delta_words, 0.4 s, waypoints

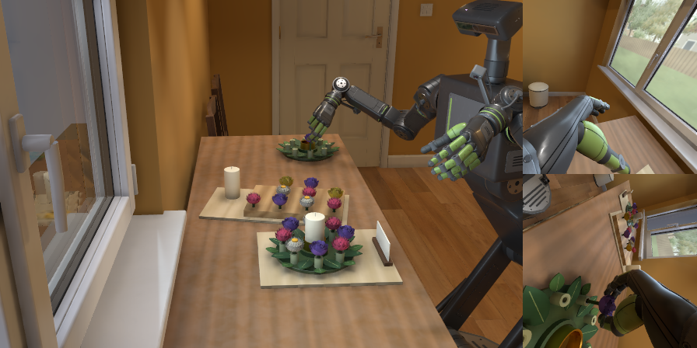R 184 652 2078, -60 80 7, -9 3 -100, 33, tips 15 22 124, 24 69 125, 6 70 125, -10 43 56, -22 42 51. L 345 396 1120, -84 53 7, 12 6 99, 96, tips 15 12 123, 21 -106 124, 4 -106 125, -13 -107 122, -28 -104 102. Base. Camera 1585, 0 36 93, 100 1 0

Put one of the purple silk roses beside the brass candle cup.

R down 20 close 15t500508498i500497499m500495499r500500500l500500500 L right 0 B500500500
